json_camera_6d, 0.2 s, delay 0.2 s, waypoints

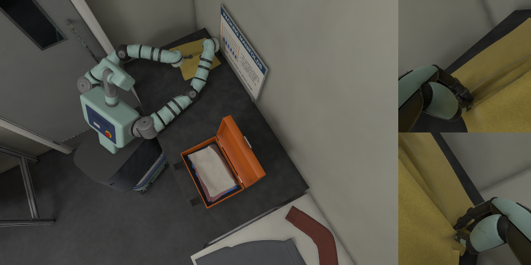R 55 -521 1556, 21 22 95, -40 -87 29, 0, tips 13 38 102, 22 46 104, 3 46 103. L -115 -461 1545, 22 21 95, 40 87 -28, 0, tips 8 -40 101, 17 -46 104, 3 -53 104. Base. Camera 1319, -7 -33 -94
{"right": {"position": [0.055, -0.521, 1.556], "rotation": [-0.892, 0.442, 0.096, -0.399, -0.869, 0.292], "gripper": 0.000, "thumb": [0.013, 0.038, 0.102], "index": [0.022, 0.046, 0.104], "middle": [0.003, 0.046, 0.103]}, "left": {"position": [-0.115, -0.461, 1.545], "rotation": [0.890, -0.444, -0.108, 0.401, 0.872, -0.283], "gripper": 0.000, "thumb": [0.008, -0.040, 0.101], "index": [0.017, -0.046, 0.104], "middle": [0.003, -0.053, 0.104]}, "base": [0.000, 0.000, 0.000]}

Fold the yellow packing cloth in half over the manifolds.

{"right": {"position": [0.054, -0.526, 1.543], "rotation": [-0.893, 0.438, 0.100, -0.392, -0.868, 0.303], "gripper": 0.000, "thumb": [0.014, 0.044, 0.100], "index": [0.017, 0.040, 0.102], "middle": [0.003, 0.044, 0.103]}, "left": {"position": [-0.116, -0.465, 1.534], "rotation": [0.890, -0.443, -0.108, 0.400, 0.872, -0.283], "gripper": 0.000, "thumb": [0.016, -0.058, 0.091], "index": [0.017, -0.030, 0.096], "middle": [0.004, -0.047, 0.101]}, "base": [0.000, 0.000, 0.001]}
